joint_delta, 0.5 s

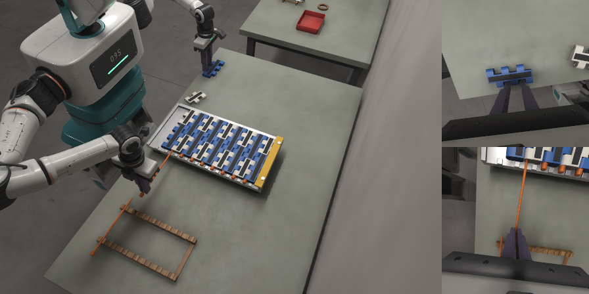R joints 110 58 -117 129 -88 76 -23, 348 -232 914, 0 0 -100, 100 2 0, 5. L joints 106 117 -116 136 -103 87 21, 220 436 871, 0 0 -100, 0 -100 0, 29. Torso joints 367. Base. Camera 796 -577 1827, -27 53 -80, 90 45 0

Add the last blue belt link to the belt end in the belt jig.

R494477507497502496519495 L504494524508520521510471 B500500500
